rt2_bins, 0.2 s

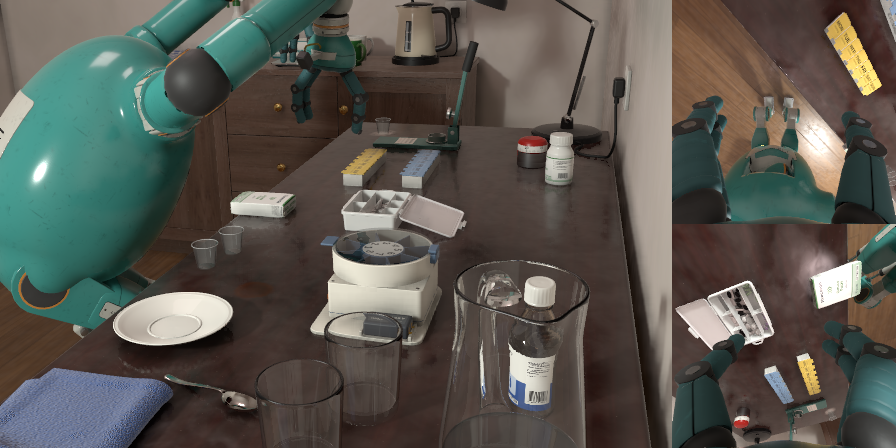R 292 -443 182, 2 13 -99, -49 86 10, 88, tips 0 -54 147, 12 52 147, -12 52 147. L 438 -33 227, 0 0 -100, 0 -100 0, 126, tips 0 75 145, 12 -74 147, -12 -74 147. Camera -310 -1605 453, 44 84 -33, 88 -47 -3

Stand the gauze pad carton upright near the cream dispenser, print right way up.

0 122 135 120 134 125 156 66 128 121 127 128 135 127 128 135 127 128 128 128 128 128 128 0 128 128 128 128 128 128 128 128 128
